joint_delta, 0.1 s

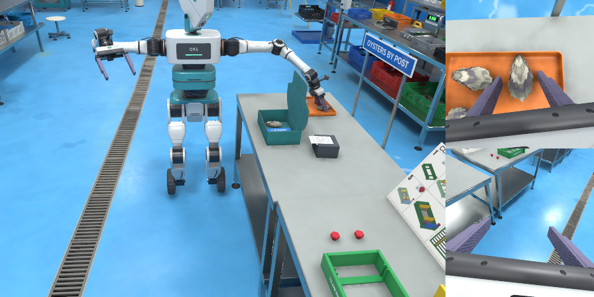R joints 107 89 -80 108 -73 62 -8, 515 -371 379, 71 40 -58, 49 -87 0, 128. L joints 97 105 -120 71 -113 58 78, 188 840 24, -7 46 -88, 99 15 0, 78. Torso joints 358. Base. Camera 2205 -39 972, -85 9 -52, 10 100 2

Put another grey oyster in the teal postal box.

R500500500500500501500500 L523504491501492508495500 B500500500
